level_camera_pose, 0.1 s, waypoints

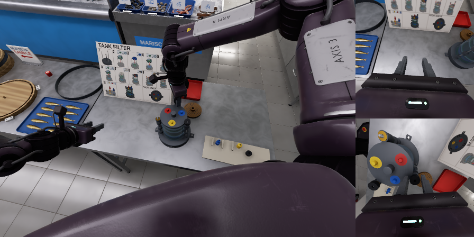R -2 522 415, 0 100 0, -29 0 96, 33. L -334 526 290, 14 70 70, 98 -1 -19, 40. Base. Head -17 58. Camera 713, 0 85 52, 100 0 0
R499631354500600500471500596033 L416632322514570570598499481040 B500500500 E500500

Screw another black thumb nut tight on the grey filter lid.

R499631354500600500492500600019 L417632322513571569598500482040 B500500501 E502500
